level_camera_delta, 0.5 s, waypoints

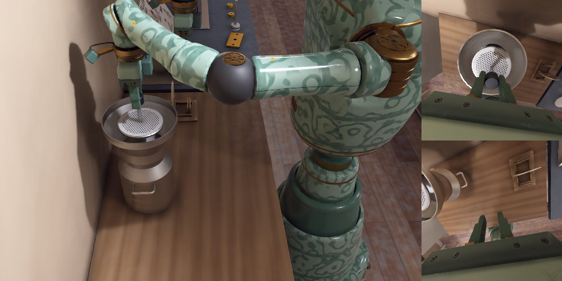R -69 642 1054, -1 99 -11, 5 11 99, 26. L -175 633 826, 1 100 -1, -2 1 100, 29. Base. Camera 987, 0 68 73, 100 0 0

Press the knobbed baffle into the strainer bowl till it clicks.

R500500500 L496534502500500501471 B500500500
